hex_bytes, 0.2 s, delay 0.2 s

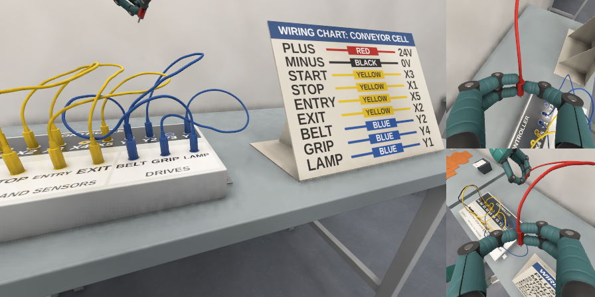R 19 -201 405, -68 67 31, 42 0 91, 5, tips 0 -13 130, 12 7 130, -12 11 131. L -178 -124 522, 51 73 45, 68 -1 -74, 6, tips 0 12 129, 12 -10 131, -12 -12 131. Base. Head 0 23. Camera 983, 0 39 92, 100 0 0

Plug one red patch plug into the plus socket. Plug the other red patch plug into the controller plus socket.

800800800800800800FFF800800800800800800800800800800800800800800800FFF8008008008008008008008008006C99D67B0800800
